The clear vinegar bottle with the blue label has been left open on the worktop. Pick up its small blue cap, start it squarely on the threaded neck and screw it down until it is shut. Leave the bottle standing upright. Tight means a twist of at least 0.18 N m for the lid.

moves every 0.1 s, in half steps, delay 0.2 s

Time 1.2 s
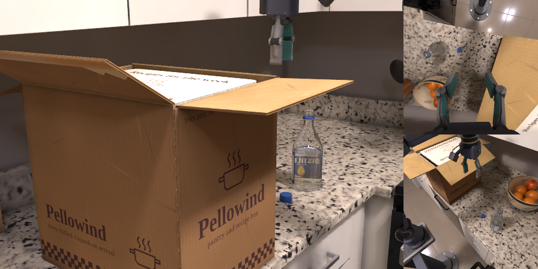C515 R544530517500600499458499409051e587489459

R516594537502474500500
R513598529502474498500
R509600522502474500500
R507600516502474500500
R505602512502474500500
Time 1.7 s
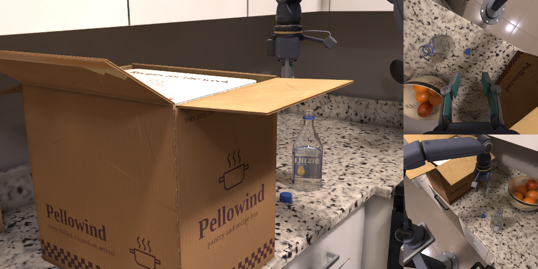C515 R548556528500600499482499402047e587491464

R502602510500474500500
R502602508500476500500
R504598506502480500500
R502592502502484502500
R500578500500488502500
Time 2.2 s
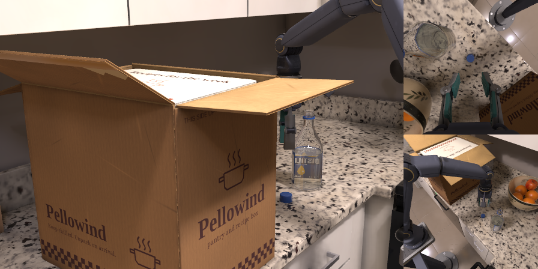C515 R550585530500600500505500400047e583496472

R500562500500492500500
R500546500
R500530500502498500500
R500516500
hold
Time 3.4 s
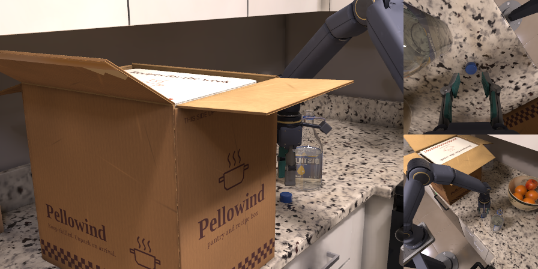C515 R550604530500600500512500401047e580501479

R498540500
R500532500
R500522500
R500514500
hold
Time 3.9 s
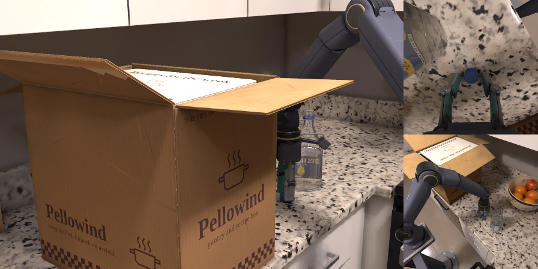C515 R549613530500600500512500401047e577505483

hold
R500500500500500500460
R500500500500500500460
R500500500500500500460
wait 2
R500500500500500500460
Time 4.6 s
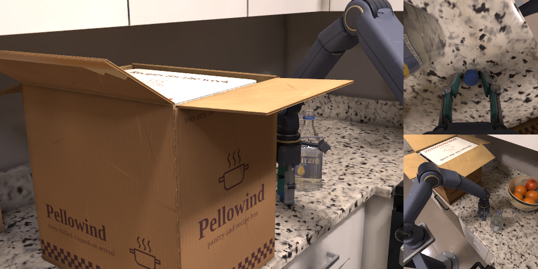C515 R549614530500600500512500401042e577506483

R500500500500500500465
hold
hold
hold
hold
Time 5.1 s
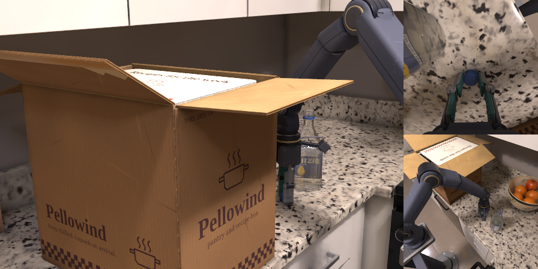C515 R549614530500600500512500401031e577506483

hold
R500488500
R500472500500496500500
R500452500500488500500
R502432502498480500500
R502416502498468500500
R502404504500460500500
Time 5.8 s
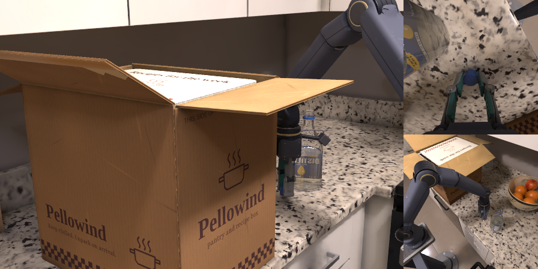C515 R549606530500600500519500402030e581501480

R504398506500456500500
R506396508500452500500
R511398514500452498500
R515402521500452498500
R524410531498452500500
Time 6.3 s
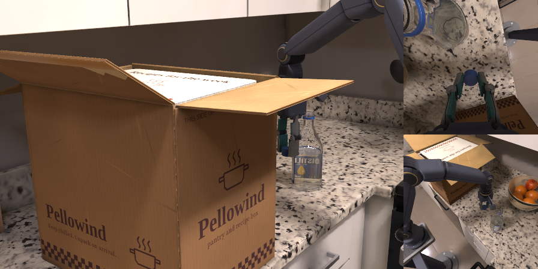C515 R551578532500600501556501417030e589494472

R534420544498452500500
R543448556500454500500
R549478564500458500500
R545500558500464500500
R536508546500474500500
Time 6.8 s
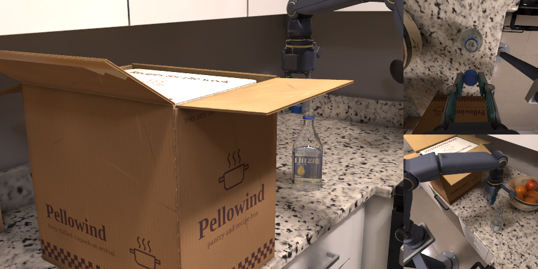C515 R560558543500600500586500449030e593497478

R524508533502486498500
R515506519502494498500
R506502510
hold
hold
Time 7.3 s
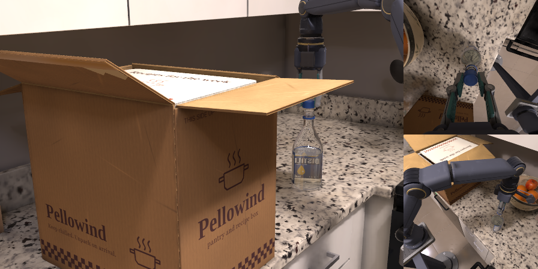C515 R567560553500600500593500464030e595500484

R500502500
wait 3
R500504496
R500508494
R498510496
R498510498
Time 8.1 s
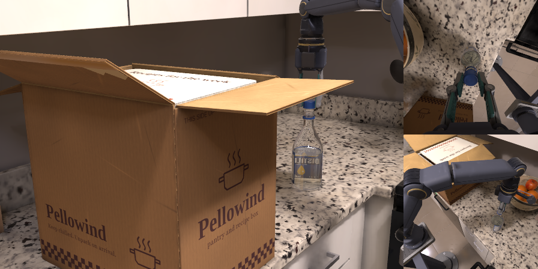C515 R567560553500600500593500464030e595500483

R500510498
R500510500
hold
hold
hold
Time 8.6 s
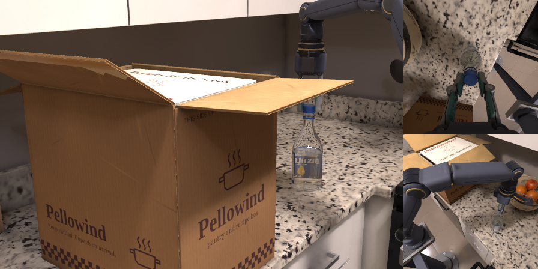C515 R567563552500600500593500464030e595500483

R500508500
R500516500500504502500
R500512500500522500500
R500508502500546500500
R500508502500572500500
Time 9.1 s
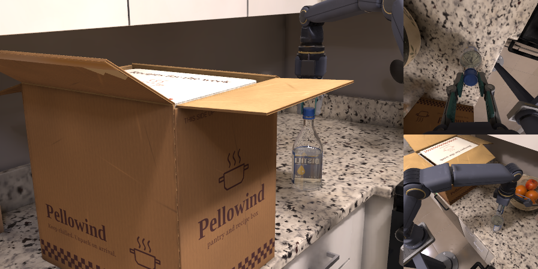C515 R567565552500600500591500458030e595500483

R500508502500594500500
R500508502500604500500
R500510502500604500500
R500510502500604500500
R500510502500606500500
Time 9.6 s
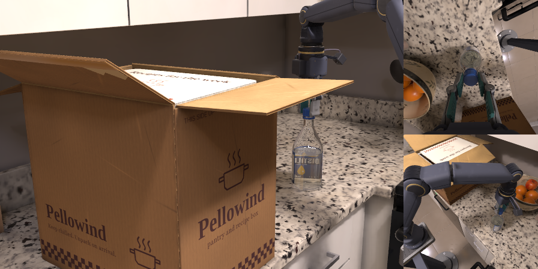C515 R567565552500600500529500404031e591500482

R500510502500606500500
R500510502500606500500
R500510502500606500500
R500510502500604500500
R500512502500604502500
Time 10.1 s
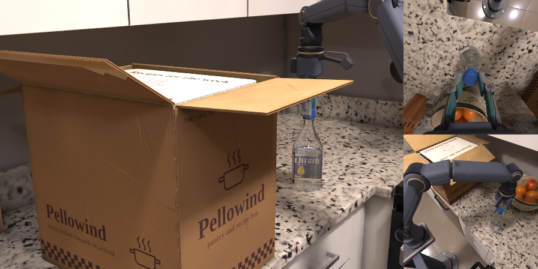C515 R567565552500600500435500424031e587500481

R502512502500606502500e476506497
R502512502500606500500
R500512502500604500500
R502512502500606500500
R502512502500606500500
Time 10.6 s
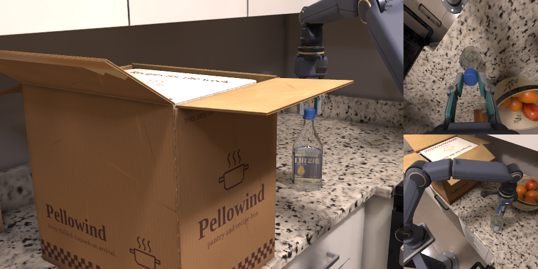C515 R567565553500600500401500511031e582501480

R502514500500606500500
R500514500500604500500
R500514500500598500500
R502516500500590500500
R502518500502580500500
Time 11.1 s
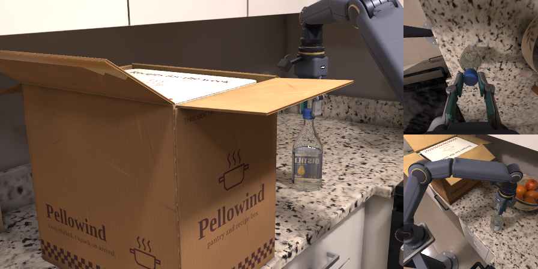C515 R567565553500600499453501588031e577503479

R502518500502570500500
R502520502500560500500
R502522502500554500500
R500522500500552500500
R500524498500550500500
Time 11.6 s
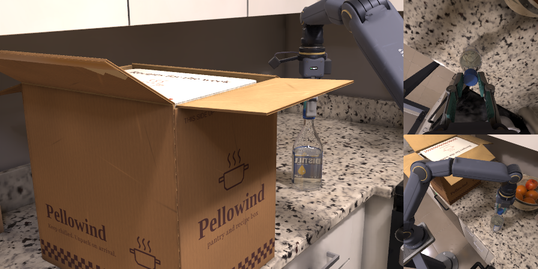C515 R567565553500600500514500599031e574504479

R500524498500546498500
R500524498498544498500
R500524498498536500500
R500524498498528498500
R500522498498518498500
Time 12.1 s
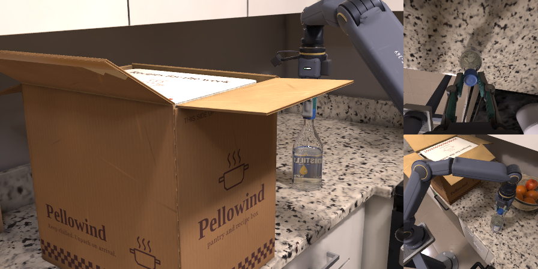C515 R567565553499600501551500586031e572504478

hold
hold
R500512498
R500504496498502500516
R500502496
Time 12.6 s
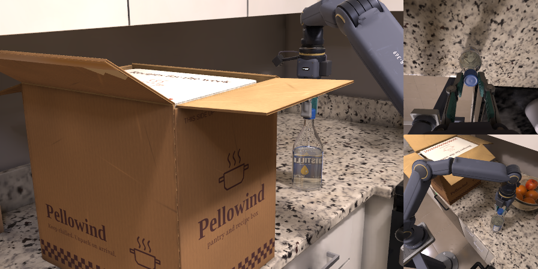C515 R567566553500600501556499583030e572505478

hold
hold
hold
hold
R500498500
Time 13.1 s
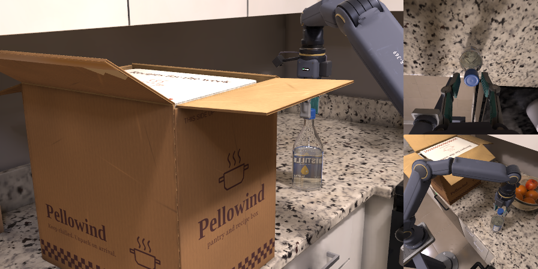C515 R567566552500600500557500582046e572505478

R500486500
R500472500
R502456496
R505444486
R514444463
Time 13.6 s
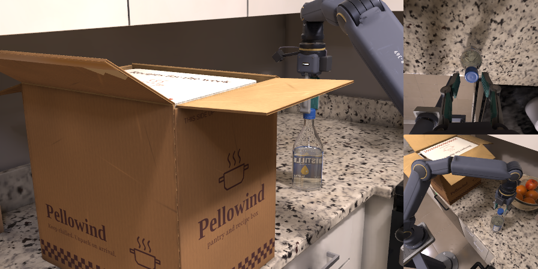C515 R567560552500600500557500582047e573504477

R519454445
R519468441
R517480447
R514490463
R507496478
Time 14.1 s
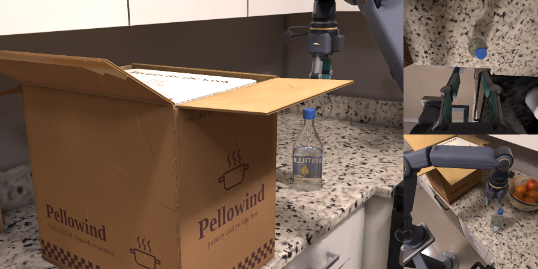C515 R572549539499600501557500582047e578494464

R504498490
hold
hold
hold
hold
hold
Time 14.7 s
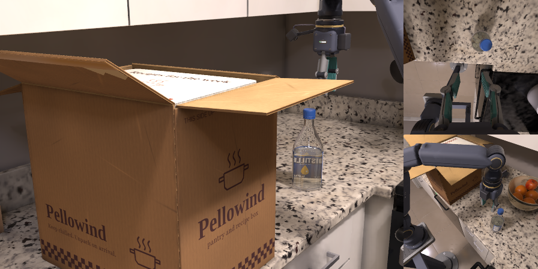C515 R573548536500600500557500582047e580492461

hold
R500500498
hold
R500500500
hold
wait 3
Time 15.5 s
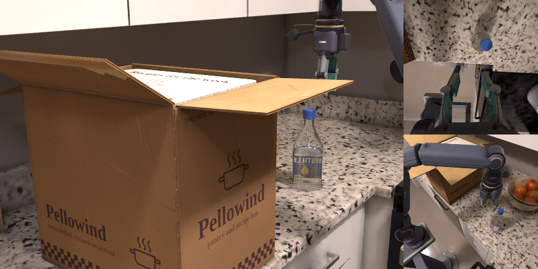C515 R573548536500600500557500582046e580492461

hold
hold
hold
hold
hold
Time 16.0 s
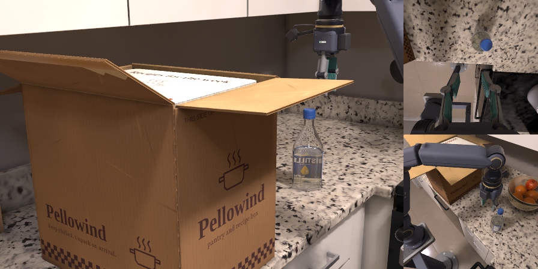C515 R573548536500600500557500582046e580492461

done
